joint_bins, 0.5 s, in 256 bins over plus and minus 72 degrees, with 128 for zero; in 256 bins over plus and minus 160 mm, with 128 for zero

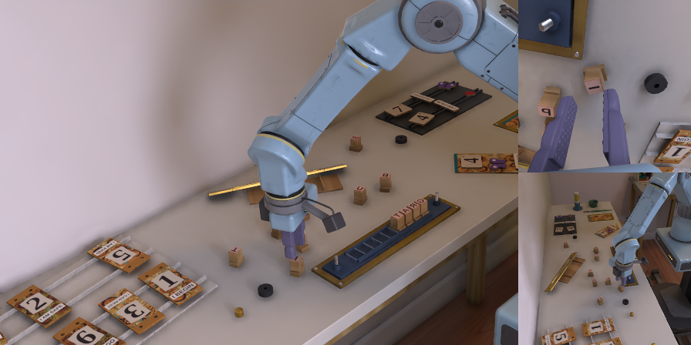R joints -45 44 -10 97 -1 46 -8, 492 331 57, 0 0 -100, -41 91 0, 28. Torso joints 499. Camera -297 951 788, 70 -51 -50, -63 -77 -11

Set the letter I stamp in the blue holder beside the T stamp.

129 132 129 129 130 122 129 99 128
